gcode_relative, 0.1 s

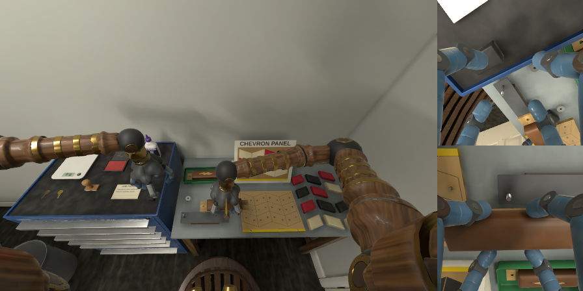R 424 -51 130, 0 -1 -100, 74 67 -1, 72, tips 0 -46 178, 44 -3 177, -2 46 178, -46 4 177. L 493 264 239, 0 -1 -100, 97 23 0, 83, tips 0 51 179, 51 0 178, 0 -51 179, -51 0 179. Base. Camera 117 -3 886, 68 -4 -73, -6 -100 0

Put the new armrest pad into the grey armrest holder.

T1 G91 G1 X-6.6 Y23.3 Z-0.2 A0.1 B0.0 C0.2 S57.3
T2 G91 G1 X-6.2 Y8.0 Z0.9 A-0.1 B-0.1 C-3.4 S82.9
